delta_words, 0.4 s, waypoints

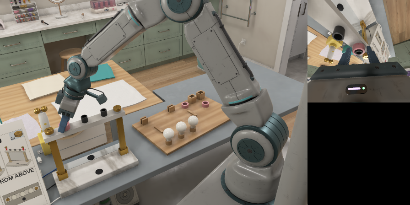R -322 516 749, -44 90 0, 1 0 -100, 46. Camera 759, -3 51 86, 100 5 0

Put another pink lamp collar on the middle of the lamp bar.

R right 18 up 32 away 5 tipaway 2 ccw 2
